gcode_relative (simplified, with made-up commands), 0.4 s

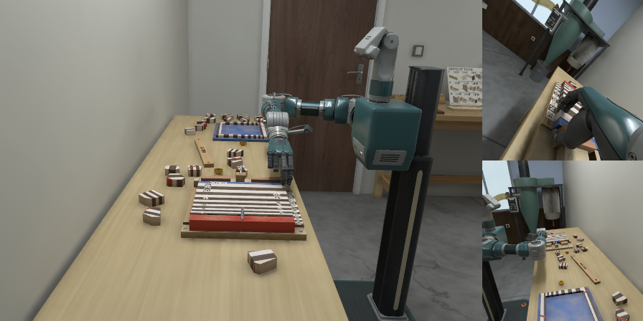R 389 226 878, -1 37 -93, 0 93 37, 42, tips 15 19 124, 24 75 125, 6 76 125, -10 40 66, -21 39 60. Base. Camera 545 1361 1316, -2 -95 -32, -100 1 3

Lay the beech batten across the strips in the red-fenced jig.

G91 G1 X21.4 Y-33.3 Z38.8 A-8.7 B0.1 C-6.2 S49.5
